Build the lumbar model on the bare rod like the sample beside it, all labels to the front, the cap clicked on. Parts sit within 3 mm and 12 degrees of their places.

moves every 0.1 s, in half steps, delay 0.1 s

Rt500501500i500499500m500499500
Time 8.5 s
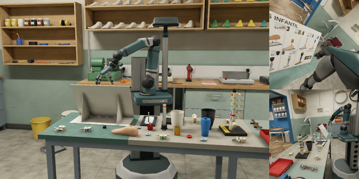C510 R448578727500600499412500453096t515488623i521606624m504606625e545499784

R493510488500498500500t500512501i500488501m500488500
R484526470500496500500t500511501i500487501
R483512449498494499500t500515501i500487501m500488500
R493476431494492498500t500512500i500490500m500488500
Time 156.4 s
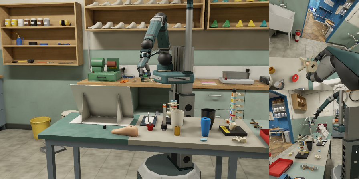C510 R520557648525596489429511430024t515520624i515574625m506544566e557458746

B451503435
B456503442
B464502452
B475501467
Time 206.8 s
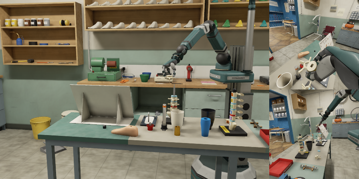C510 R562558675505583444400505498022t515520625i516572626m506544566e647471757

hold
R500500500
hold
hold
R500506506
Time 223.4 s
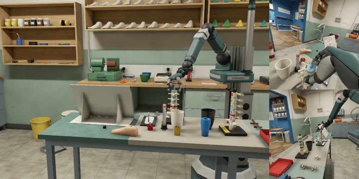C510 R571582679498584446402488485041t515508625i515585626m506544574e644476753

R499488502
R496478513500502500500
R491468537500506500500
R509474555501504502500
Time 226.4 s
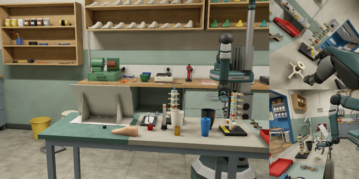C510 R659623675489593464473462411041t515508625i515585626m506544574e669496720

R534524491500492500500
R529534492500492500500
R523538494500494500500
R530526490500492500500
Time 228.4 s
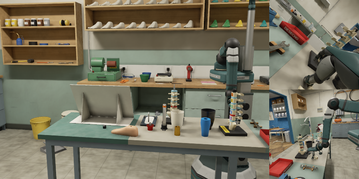C510 R671629649494593463484463409041t515508625i515585626m506544574e678505714

R480458540511526470500
R475470551512534460500
R472484554510540457500
R472496554506544456500
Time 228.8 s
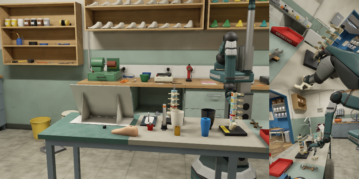C510 R669621657507595469463473411041t515508625i515585626m506544574e676493720

R473504552502546457500
R474512553497546460500
R474520553495546461500
R478528548491540466500
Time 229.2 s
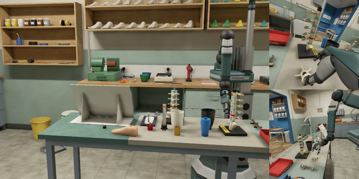C510 R664621668527589464430493429041t515508625i515585626m506544574e671490723

R481528538491534473500
R490518522494520484500
hold
hold
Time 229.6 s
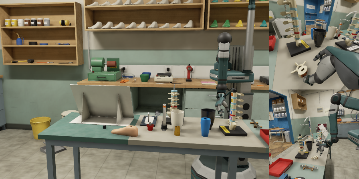C510 R661626676534580452415506448041t515508625i515585626m506544574e667496721

R498500499
hold
hold
hold
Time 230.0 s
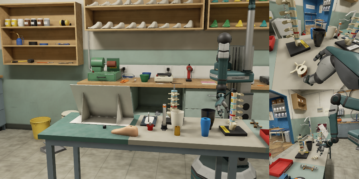C510 R660626676534581452415505448041t515508625i515585626m506544574e667496721

R513504489484508491500t500504500i500497500
R527510479468514482500
R529522477466514482500t500504500i500497500
R524532480471510484500t500499500i500501500
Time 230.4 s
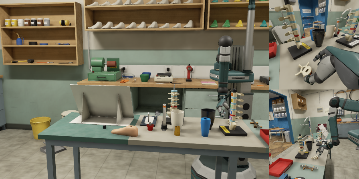C510 R664627672537570438412505453037t515511625i515583626m506544574e668501718

R513536489482504491500t500504500i500495500m500500499
R505534497t500502500i500497500m500499500
R502520501498500499500t500506499i500494499m500500499
R499506502t500499500i500499500m500500501
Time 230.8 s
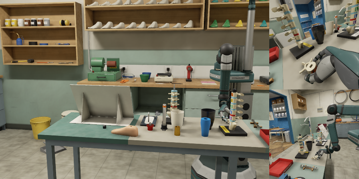C510 R667634670538560430411505455033t515513625i515579626m506543574e669515713

Rt500499500i500501500
Rt500498500
Rt500505500i500495500
Rt500505500i500495500
Rt500505500i500495500
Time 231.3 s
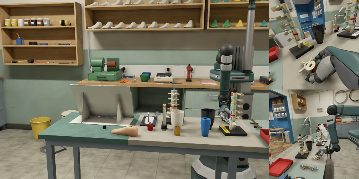C510 R667634670538560430411505456030t515515624i515577626m506544575e669516713

Rt500504500i500494500
Rt500504500i500494500
Rt500504500i500494500
Rt499500500
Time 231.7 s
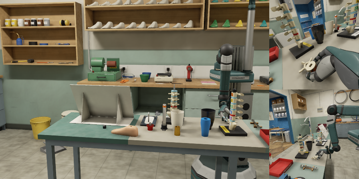C510 R667634670538560430411505456022t515520624i515571626m506544575e669516713

Rt500503499i501495499m500500499
R500496500t500505499i501494498m500500497
R500478500t500507499i500494499
R496458501m500500497
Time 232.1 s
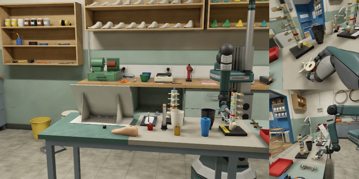C510 R667633670538560430411505456021t515520624i516569625m506544573e669516713

R476440510500506500500m500500497
R451428519500512500500t501506499i501494499m500500497
R430426528500518500500m500500497
R420430533500520500500
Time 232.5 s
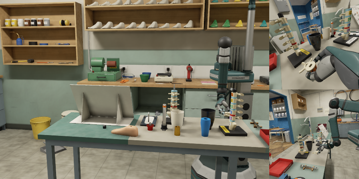C510 R657618674532560427407505463021t515520624i515569626m507544569e665499721

R415432534500522500500m500500497
R413432533500522500500
R413432533500522500500
R413432533500522500500
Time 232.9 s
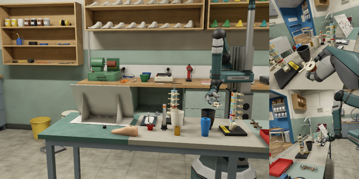C510 R638603681520560423402506478021t516520624i515569626m507544566e657484733

R412432533500522500500
R411432535500520500500
R411432535499520502500
R413432533499520502500
